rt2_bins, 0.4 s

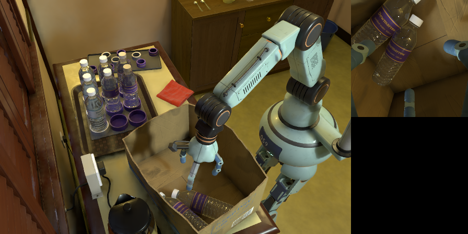R 539 150 159, 17 5 -98, -70 -69 -16, 106, tips 0 -61 147, 53 31 147, -53 31 147. Base. Camera 835 645 1021, -28 -62 -73, -91 41 0

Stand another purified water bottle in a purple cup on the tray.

0 121 145 104 134 145 121 65 128 128 128 128 128 128 128 128 128 128 128 128
